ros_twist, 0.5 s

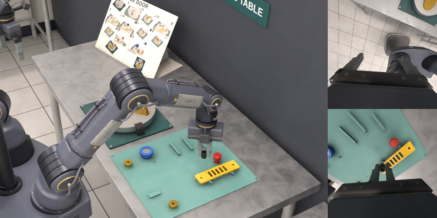R 503 -374 91, 1 -1 -100, 60 -80 1, 17. L 219 311 309, 0 0 -100, 0 -100 0, 110. Base. Camera -436 -1137 1172, 56 57 -60, 72 -70 1

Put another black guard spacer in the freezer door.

right_twist: {linear: {x: -0.048, y: 0.264, z: 0.031}, angular: {x: 0.00, y: 0.00, z: -0.30}}
right_gripper: {position: 0.010}
left_twist: {linear: {x: 0.000, y: 0.001, z: 0.000}, angular: {x: 0.00, y: 0.00, z: 0.00}}
left_gripper: {position: 0.110}
cmd_vel: {linear: {x: 0.000, y: 0.000}, angular: {z: 0.000}}
